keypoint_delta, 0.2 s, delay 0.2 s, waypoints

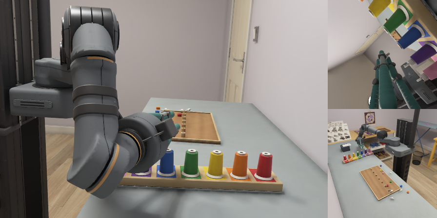R 21 187 687, 36 3 93, -1 100 -2, 21. Base. Camera 335, 1 22 98, 100 -5 0

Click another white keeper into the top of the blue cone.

R497515489502519499503477500 B500501500
